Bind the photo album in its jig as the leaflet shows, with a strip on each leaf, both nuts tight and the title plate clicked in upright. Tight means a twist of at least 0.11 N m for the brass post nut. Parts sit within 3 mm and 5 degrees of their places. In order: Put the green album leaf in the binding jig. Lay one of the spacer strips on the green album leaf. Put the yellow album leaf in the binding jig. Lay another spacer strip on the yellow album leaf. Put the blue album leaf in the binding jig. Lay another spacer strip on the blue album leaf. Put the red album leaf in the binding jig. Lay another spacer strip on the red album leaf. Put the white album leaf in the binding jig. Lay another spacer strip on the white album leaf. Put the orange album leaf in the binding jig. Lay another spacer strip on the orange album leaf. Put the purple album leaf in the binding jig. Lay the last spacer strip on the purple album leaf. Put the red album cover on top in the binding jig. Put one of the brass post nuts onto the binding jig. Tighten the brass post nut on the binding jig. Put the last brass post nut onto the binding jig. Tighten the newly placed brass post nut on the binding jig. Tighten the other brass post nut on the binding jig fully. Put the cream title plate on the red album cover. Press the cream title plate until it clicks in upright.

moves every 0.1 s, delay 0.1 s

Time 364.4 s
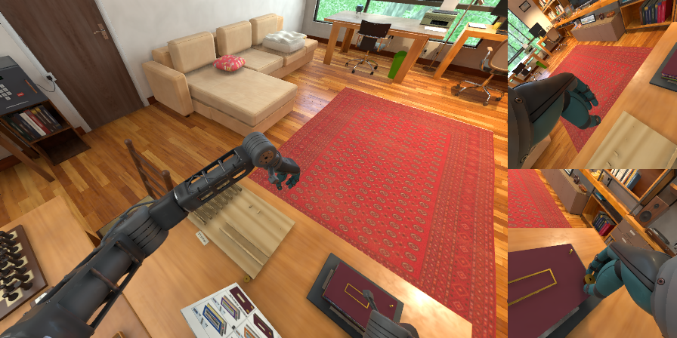C549 R597690257502600502598499482015t516530624i524562625m506559625r490543556e623600198 L527639353498600499409497458021t515471625i524436626m506435625r490459566e431615300

R500501500501555501500
R500500500500555501500
R501500500500554501500
R501501500501554501500e497506503
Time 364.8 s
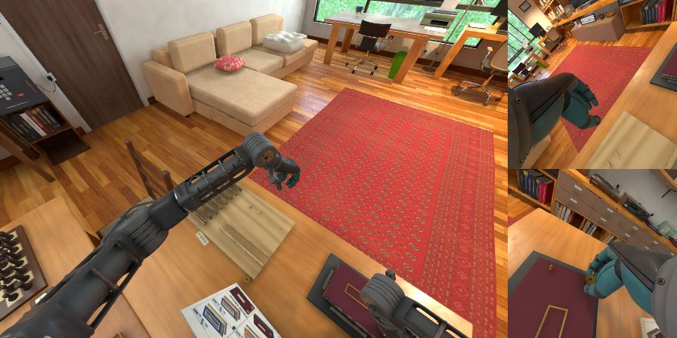C549 R597690257502600502557501418015t515530624i524562625m506559625r490543556e619607205 L527639353498600499409497458021t515471625i524436626m506435625r490459566e431615300

R501501499501555501500
R501500499501555501500
R502501499501555501500
R502501498501554502500t502515496m500495498
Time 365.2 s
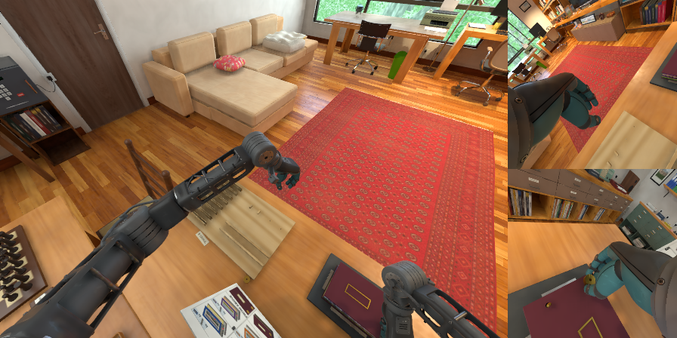C549 R596690257502600502483502401016t515529624i524561625m506559625r490543556e618609204 L527638353498600499409497458021t515471625i524436626m506435625r490459566e431615300

R502501498501554502500
R502501498501555501500
R502501497501555501500
R502501497501555501500
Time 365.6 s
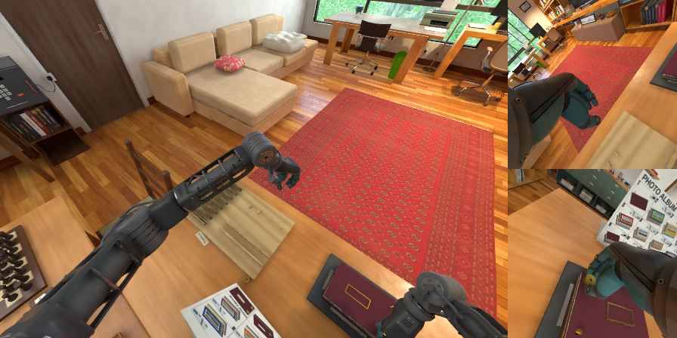C549 R596690257502600502418503442016t513529624i524561625m507559625r490543556e621609195 L527638353498600499409498458021t515471625i524436626m506435625r490459566e431615300

R502501497501555501500t505516496m499494498
R502502497501555501500
R502502497502554501500
R502501496502554501500
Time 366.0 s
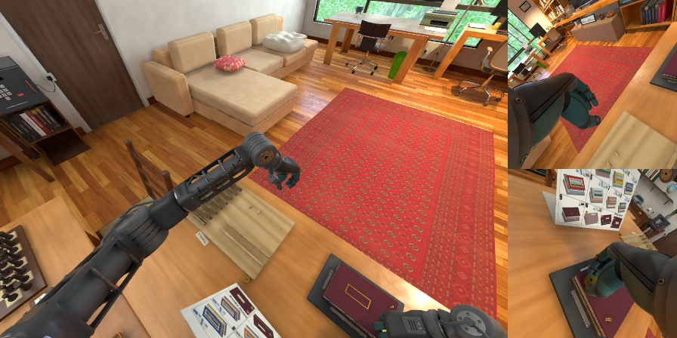C549 R597690258502600501401502517015t513530624i524561625m506560626r490543556e623603179 L527638353498600499409498458021t515471625i524436626m506435625r490459566e431615300

R501501496502552501500
R501501496501542501500
R501501497501530501500t505513496i498491497m500492497
R500502497501523501500
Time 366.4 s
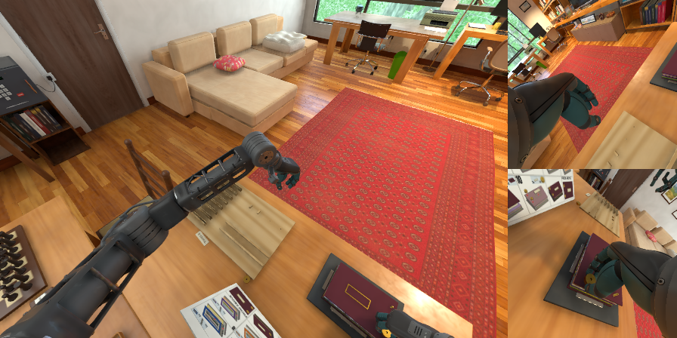C549 R597690257502600502433500574015t515531624i524563625m506561626r490543556e625593167 L527638353498600499409498458021t515471625i524436626m506435625r490459566e431615300

R500502497501521500500
R499501497500520500500
R499501497500513500500
hold
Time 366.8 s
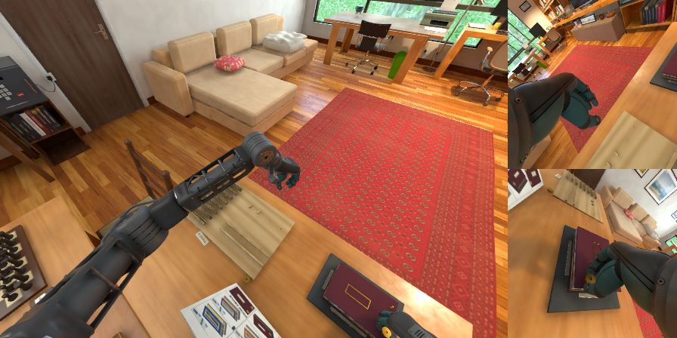C549 R597690257502600502457499590015t516531624i524563625m506560626r490543556e625590165 L527638353498600499409498458021t515471625i524436626m506435625r490459566e431615300

hold
Rt502513496m500493497
R500500499500500500500
hold
hold
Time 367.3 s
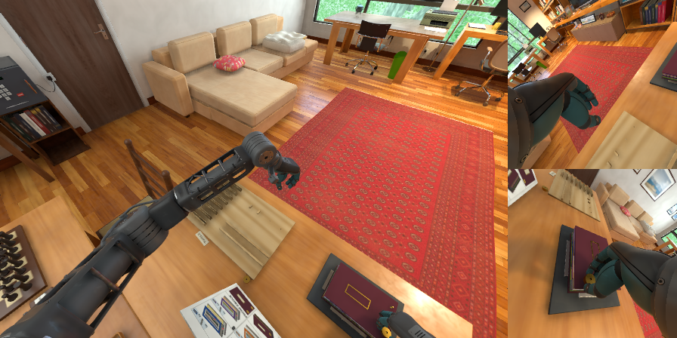C549 R597690257502600502459499591015t516531624i524563625m506560626r490543556e624590164 L527638353498600499409497458021t515471625i524436626m506435625r490459566e431615300

hold
R500500500
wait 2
Rt501513496
hold
R500501499499499501500t500506499i499496499m500497499
R499501498498498501500t501500500i500501500m500501500
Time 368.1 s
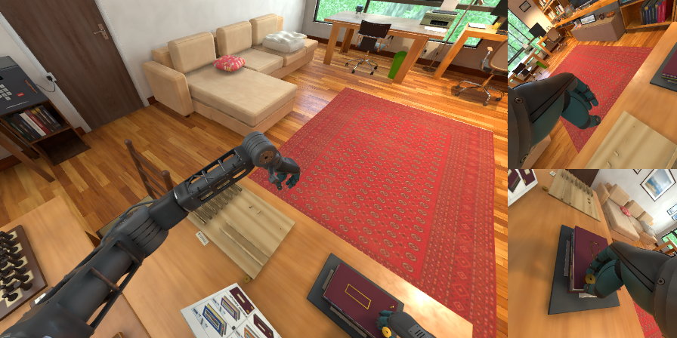C549 R597690258502600502459499591015t516530624i524563625m506559626r490543556e625590165 L527638353498600499409497458021t515471625i524436626m506435625r490459566e431615300

R499501497498492501500t500498500i500503500m500503500
R499502498499484500500t500496500i500504500m500504500
R499502499500478500500t500492500i500507500m500510499r500499503
R499501499500475500500t499495500i500506500m500510499r500498506
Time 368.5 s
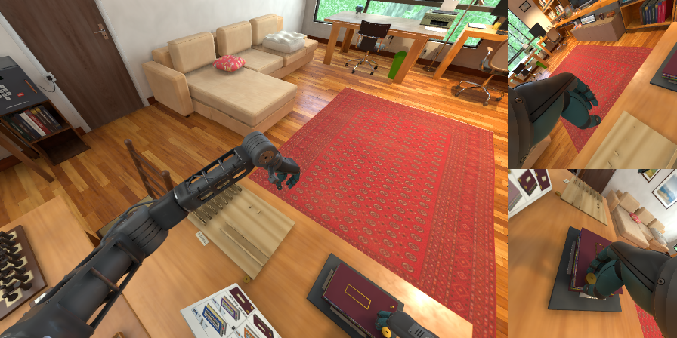C549 R597690257501600500445500583023t516527624i524567626m506564626r490543556e625591166 L527638353498600499409497458021t515471625i524436626m506435625r490459566e431615300

R500500500499471500500i500503500m500509499r500498508
R500500501499460500500m500502500
R499500501500449500500m500498500r500500504
R499500501500444500500i500499500
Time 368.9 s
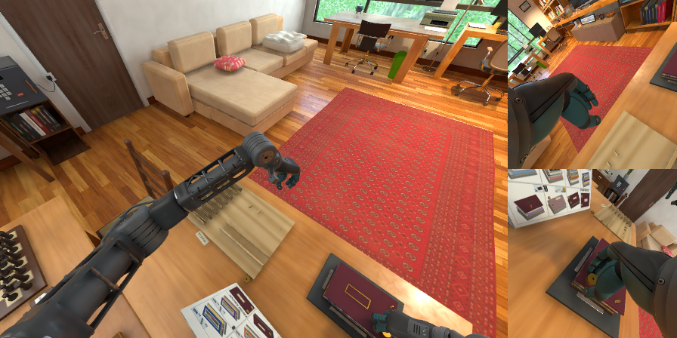C549 R597690257500600500411500546034t515523624i524571626m506573625r490540564e624596170 L527638353498600499409497458021t515471625i524436626m506435625r490459566e431615300

R499500501499443500500r500500502
R500499501499443499500
R500499501499443499500
R500500500499443499500
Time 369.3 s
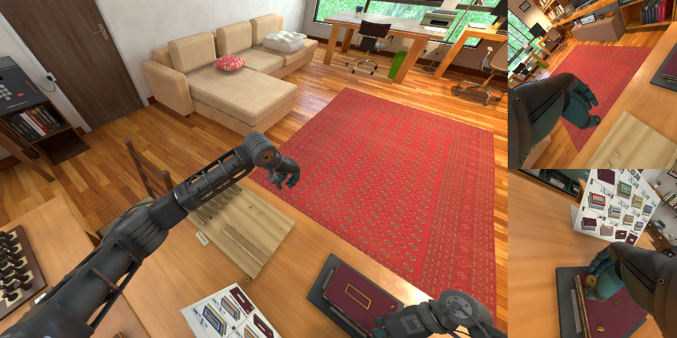C549 R596690257499600501406500467032t515523624i524570626m506571625r490540566e622607185 L527638353498600499409497458021t515471625i524436626m506435625r490459566e431615300

R500500501499443499500
R500500501500443498500
R501500501500443498500
R501500500500443498500
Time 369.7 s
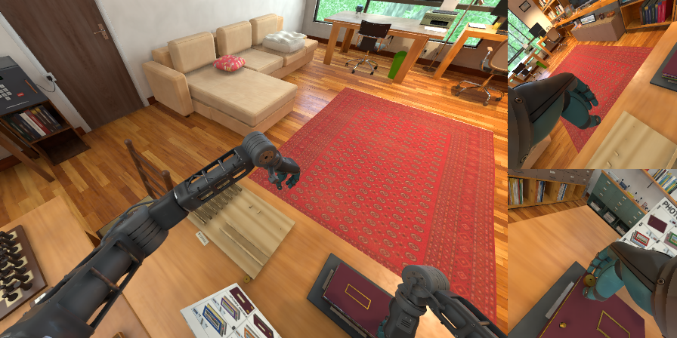C549 R596690257499600501460500408032t515523624i524570626m506571625r490540566e619611200 L527638353498600499409497458021t515471625i524436626m506435625r490459566e431615300

R501500500500443498500
R501500500500443499500e501492509
R500500500500444499500
R501500501500444499500
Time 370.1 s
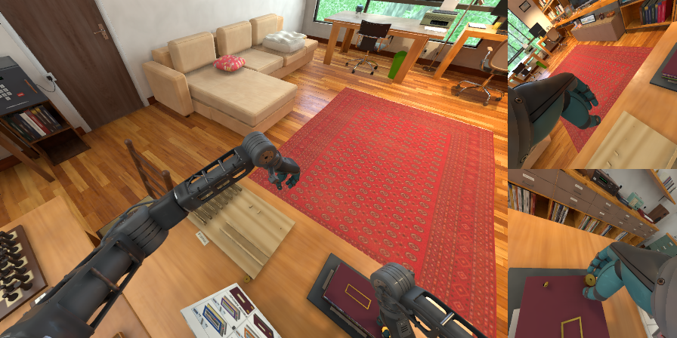C549 R597690257499600500540500408032t515523624i524570626m506571625r490540566e618610205 L527638353498600499409497458021t515471625i524436626m506435625r490459566e431615300

R500501500500443499500i500499500
R500500500500443499500t500505499i500497499m500498499r500500499
R500500500500451500500t500501500i500499500m500499500r500499500
R500500500500471500500t500505499i500497499m500498499r500500499
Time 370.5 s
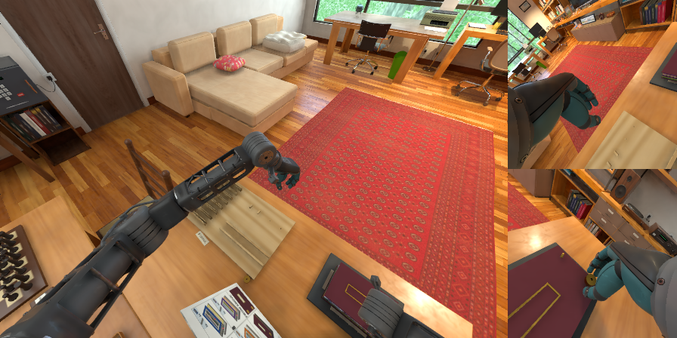C549 R597690257500600500594500466029t515525624i524569625m506570625r490540566e621605202 L527638353498600499409497458021t515471625i524436626m506435625r490459566e431615300

Rt501509498i499495499m500496499r500500497
Rt500499500i500501500m500501500r500500501
R500500500t500501500i500499500m500499500r500500501
Rt500505499i500498500m500498500r500501499
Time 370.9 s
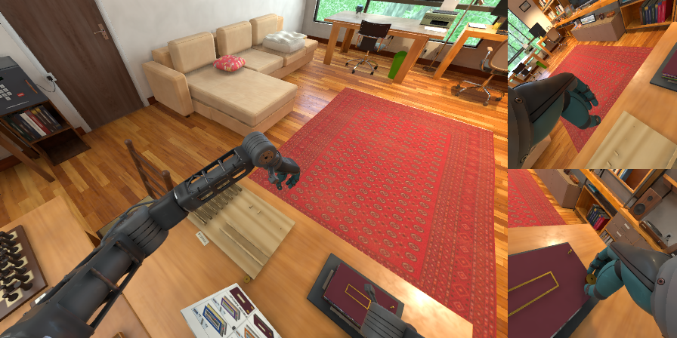C549 R597690257500600500598500482024t515529623i524567625m506568624r490540565e622603199 L527638353498600499409497458021t515471625i524436626m506435625r490459566e431615300

Rt501512497i499494499m500494499r500500497
Rr500500497
Rt501510498i499495499m500496499r500500497
Ri499494499r500500497
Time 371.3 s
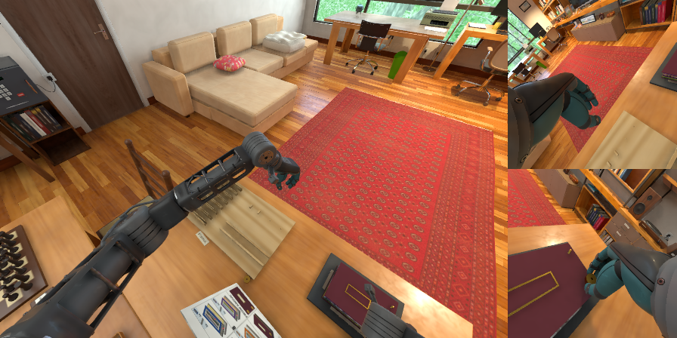C549 R597690257500600500598500481018t515532623i523565625m506564624r490540562e622603199 L527638353498600499409497458021t515471625i524436626m506435625r490459566e431615300

R501500500500507500500t501510498
R501500500500527500500t501511497i500493498m500497499r500501497
R501500500500546500500m500496500
R500500500500555500500t502512497m500497500r500501497
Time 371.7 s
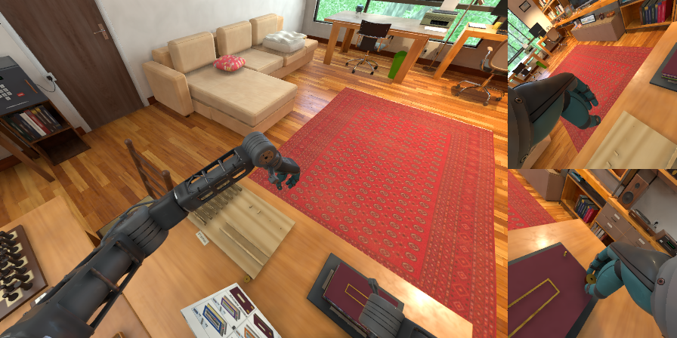C549 R597690257500600501591500458017t514531623i524564625m506563623r490541559e621604201 L527638353498600499409497458021t515471625i524436626m506435625r490459566e431615300

R500500499500557500500t503512497i499494499r500501498
R500501499500557501500e495508506
R500501499500557501500
R500500499500557501500t504513496r500501499
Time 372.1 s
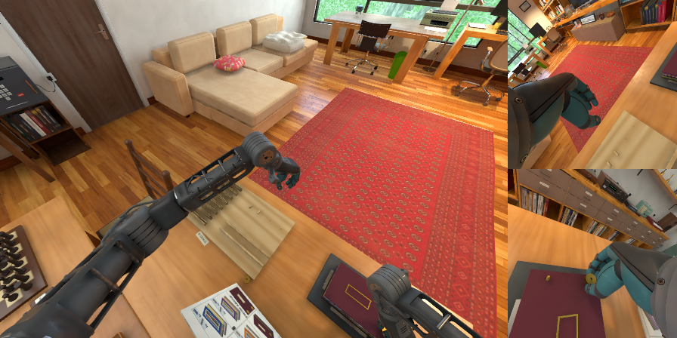C549 R597690257500600501531501405016t514532624i524564625m506562624r490542556e618609205 L527638353498600499409497458021t515471625i524436626m506435625r490459566e431615300

R500501498500557501500
R500501498500557501500
R500501498500557501500
R500501497500557501500
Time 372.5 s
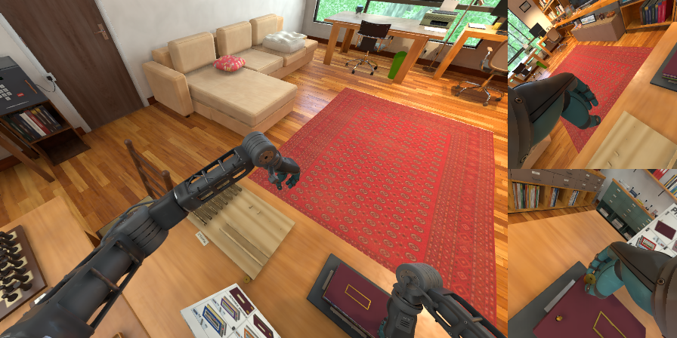C549 R597690257500600501452501412016t514531624i524563625m506562624r490543556e618611201 L527638353498600499409498458021t515471625i524436626m506435625r490459566e431615300

R500501497500557501500
R500501497500557501500
R500501497500557501500t505513496i498494498
R500501497500557500500
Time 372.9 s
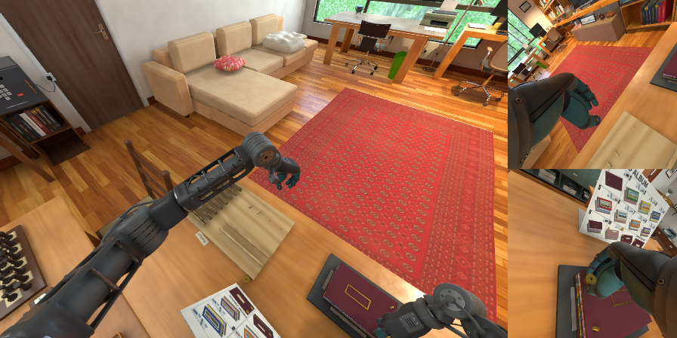C549 R597690257500600500403500476016t513531624i524563625m506562624r490543556e621609188 L527638353498600499409498458021t515471625i524436626m506435625r490459566e431615300

R499501498501557500500
R499501498501557500500
R499501498501553501500
R499501498501540501500
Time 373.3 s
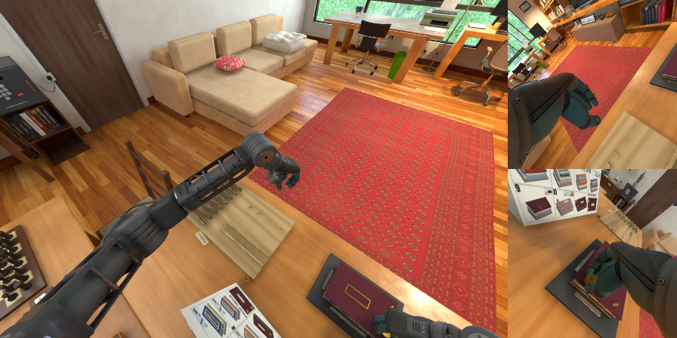C549 R597690257501600499416501554016t514532623i523564625m506562624r490543556e624599172 L527638353498600499409498458021t515471625i524436626m506435625r490459566e431615300

R499501498501529500500
R499501498501524500500t505511497i499491498m500497499
R499501498501523500500
R498500499501519500500
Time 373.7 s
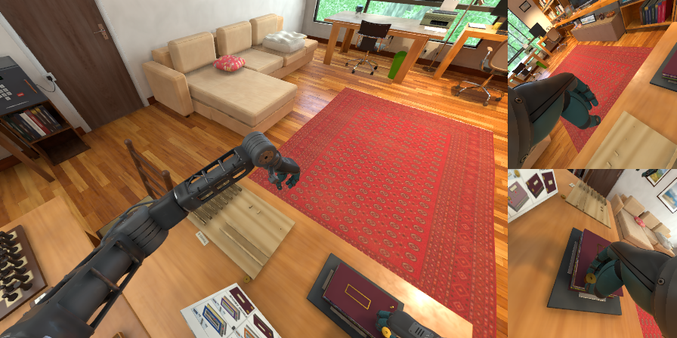C549 R597690257500600500447500585016t516532623i524565625m506563624r490543556e624592166 L527638353498600499409497458021t515471625i524436626m506435625r490459566e431615300

R498500499501510500500
hold
R498501499500500500500
hold
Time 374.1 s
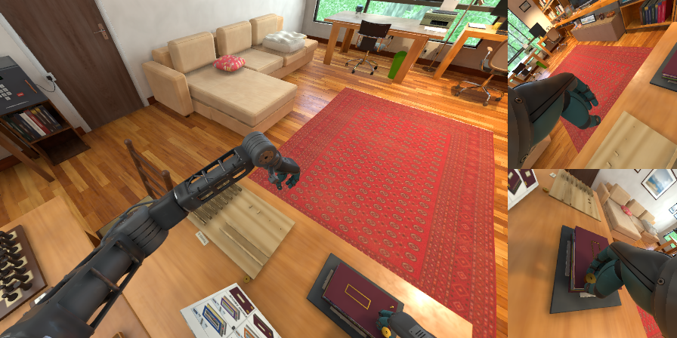C549 R597690257500600500459499591016t516532623i524564626m506562624r490543556e624590164 L527638353498600499409497458021t515471625i524436626m506435625r490459566e431615300

hold
R498501500500499500500t502507498i499495498m500498499
R498501500500496500500t500501500i500499500m500499500
R498501500500488499500t500498500i500502500m500502500
R498501500499480499500t500496500i500504500m500504500
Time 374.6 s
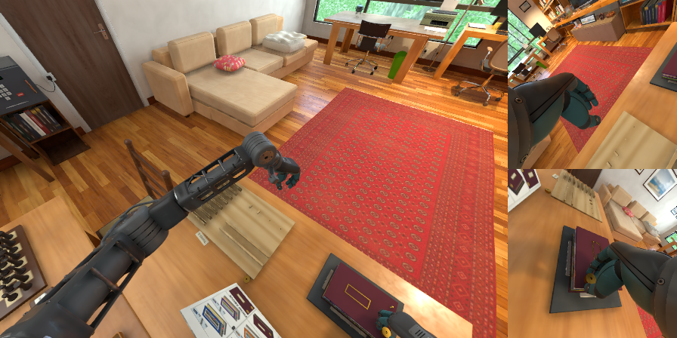C549 R597690257500600500455500589018t515531624i524565626m506562624r490543556e624591165 L527638353498600499409498458021t515471625i524436626m506435625r490459566e431615300

R499501500499476500500t500495500i500506500m500506500r500499502
R500500501500476500500t500494501m500507501r500499505
R500499501500468500500i500502500m500504501r500497506
R500500501500455500500r500498507e499520524
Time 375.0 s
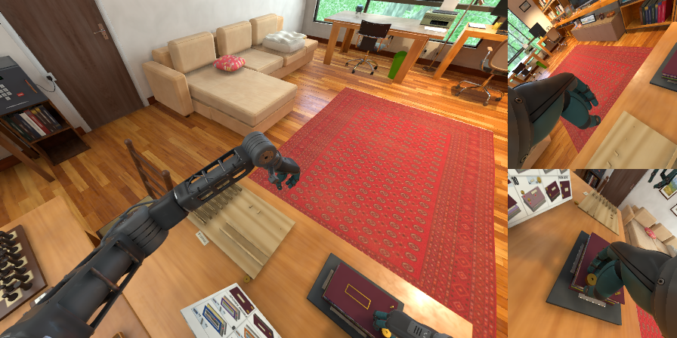C549 R597690257500600500428500569030t515525624i524571626m506570625r490542559e624594167 L527638353498600499409497458021t515471625i524436626m506435625r490459566e431615300

R499500501500446500500t500499500r500499505
R499499501500443500500r500500504
R499500500499443500500
R500500500499443499500
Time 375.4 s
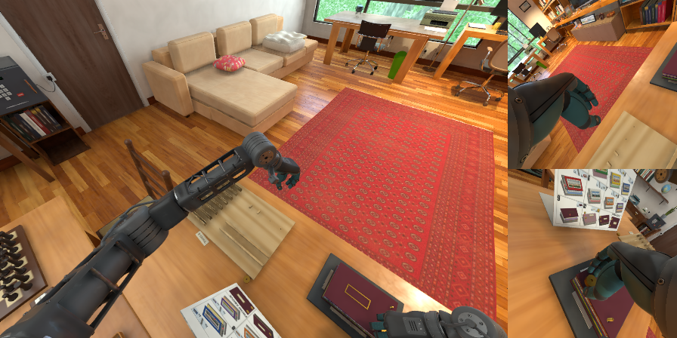C549 R596690257499600501400499499032t515524624i524571626m506570625r490540565e623603179 L527639353498600499409497458021t515471625i524436626m506435625r490459566e431615300

R501500501499443499500
R501500501499443498500
R500500500499443498500
R500500500500443498500
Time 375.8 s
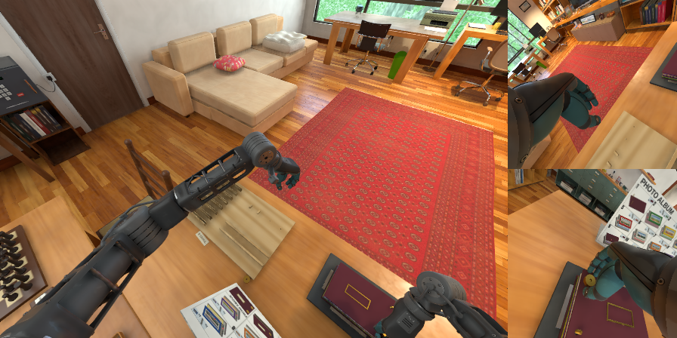C549 R596690257499600501432500427032t515524624i524571626m506570625r490540566e620610195 L527639353498600499409497458021t515471625i524436626m506435625r490459566e431615300

R501501500500443498500
R501500500500443498500
R501500501500443498500
R501500501500443499500
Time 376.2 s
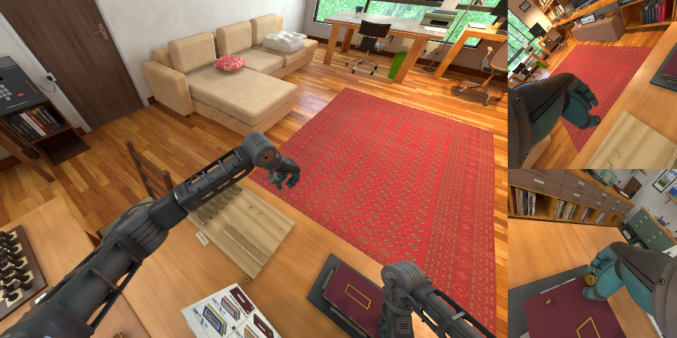C549 R596690257499600501508501400032t515524624i524571626m506570625r490540566e618611204 L527639353498600499409497458021t515471625i524436626m506435625r490459566e431615300

R501500500500443499500
R500500500500444499500t500501500i500498500m500499500
R500500500500444499500t500503500
R500500500500444499500t500508498i500496499m500496499r500500498
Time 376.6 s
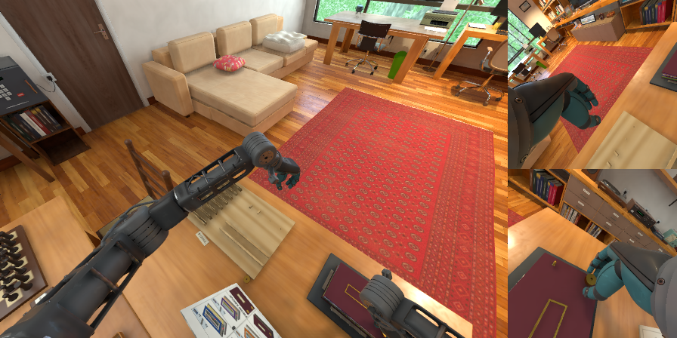C549 R597690257500600501578501438031t515524624i524570626m506570625r490540566e619608204 L527639353498600499409497458021t515471625i524436626m506435625r490459566e431615300

R500500499499458499500t500503500i500498500m500498500r500499500
R500500499500480500500t500507498i500496499m500496499r500500499
R500500501500495500500t500500501i500499500m501500500r500500501
Rt500498500
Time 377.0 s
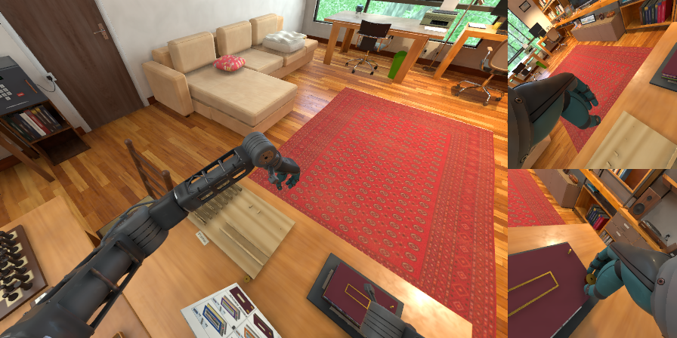C549 R596690257500600500598500482021t515530623i524566625m506566625r490540565e622603199 L527639353498600499409497458021t515471625i524436626m506435625r490459566e431615300

Rt500496501i500497501m500497501
hold
Ri500495500m499496500
Ri500498500m500497500
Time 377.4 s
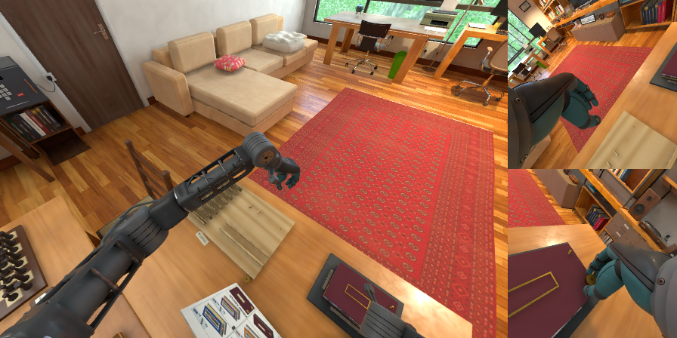C549 R597690257500600500598500481022t515526624i524564626m506564626r490540566e622603199 L527639353498600499409497458021t515471625i524436626m506435625r490459566e431615300

R499500500t500506499i499496499m500497499
Rt501511497i499494498m500495498r500500497
Rt501515496i499492497m500494497
Rr500500497
R500500500501514500500i499492497m500493497r500500497e498501508
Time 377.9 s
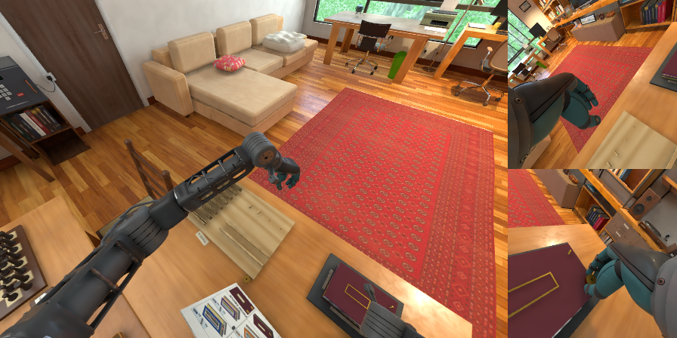C549 R597690257500600500598500481017t515530624i524562625m506563625r490540564e622603199 L527639353498600499409497458021t515471625i524436626m506435625r490459566e431615300

R500500500501536500500i498492498
R499500501500552501500r500500497
R499500500500556501500t502512497r500501497
R499500500500557501500
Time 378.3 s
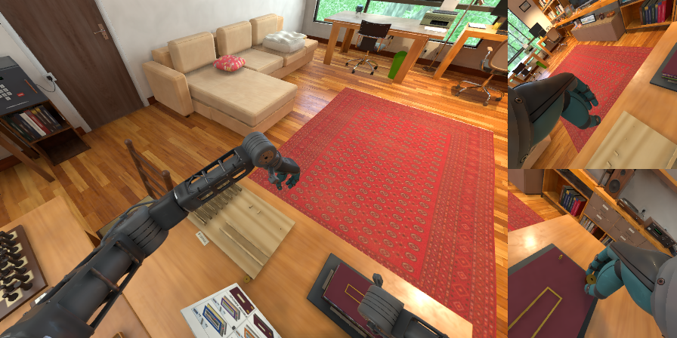C549 R597690257500600501581500442016t514531624i524562625m506562625r490540560e620606204 L527638353498600499409497458021t515471625i524436626m506435625r490459566e431615300

R499500500500557501500
R499500500500557501500r500501498
R499500500500556500500
R499500500500556500500
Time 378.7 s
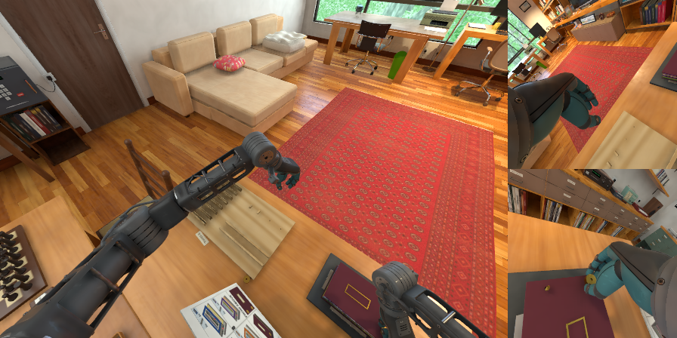C549 R597690257500600501512501401016t515531624i524562626m506562625r490541558e617611205 L527638353498600499409498458021t515471625i524436626m506435625r490459566e431615300

R499501500500556501500r500501499
R499501500500556501500
R499500500500556501500m499495498
R500501500501556500500e510488465
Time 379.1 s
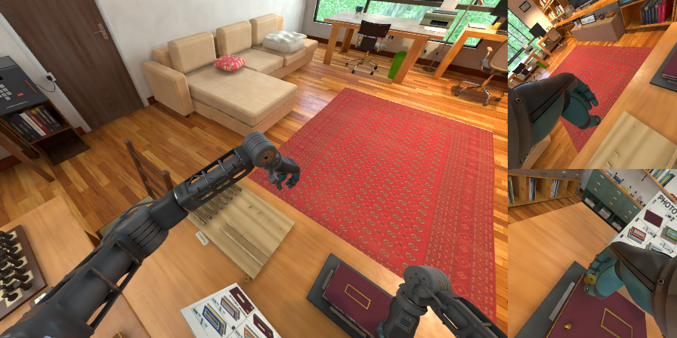C549 R597690257500600500436500423016t516530624i524562626m506561624r490543556e619612198 L527638353498600499409498458021t515471625i524436626m506435625r490459566e431615300

R500501499501557500500
R500501499501557500500
R500501500501556501500
R500501500501556501500
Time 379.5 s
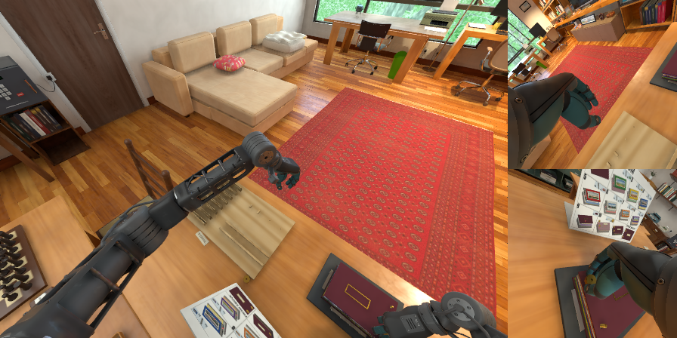C549 R597690257501600500400501495016t515530624i524561625m505561624r490543556e623606182 L527638353498600499409498458021t515471625i524436626m506435625r490459566e431615300

R501501500501556500500
R501500500501548500500
R501500499501535500500
R501501499501526500500
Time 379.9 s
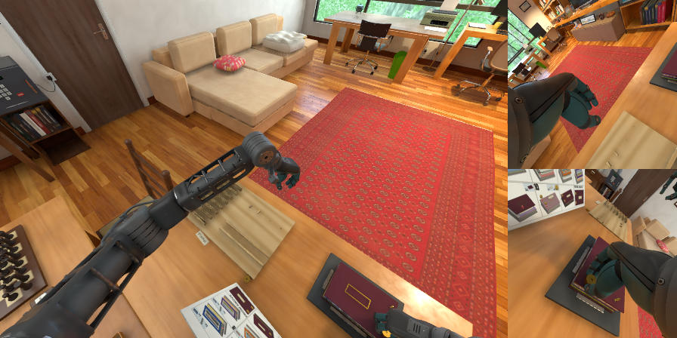C549 R597690257500600500425500566016t515530624i524562626m505561624r490543556e624595169 L527638353498600499409497458021t515471625i524436626m506435625r490459566e431615300

R501501500501523500500
R501500500500523500500
R501500500500516500500
R500500500
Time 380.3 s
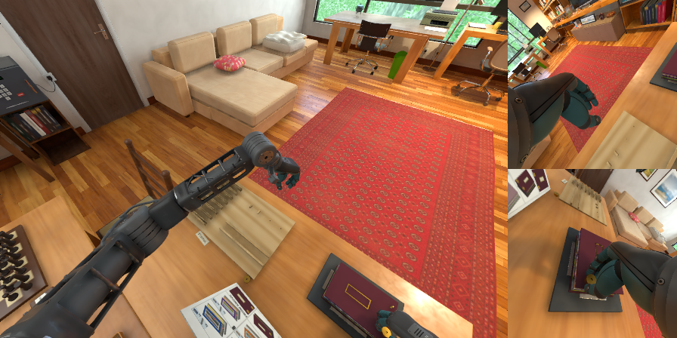C549 R597690257500600500453500588016t515531624i524562626m505562625r490543556e624591165 L527638353498600499409497458021t515471625i524436626m506435625r490459566e431615300

Rm501496499
hold
Rt501510497i499493498
R500500500500499500500t500504499i500497499m500498499
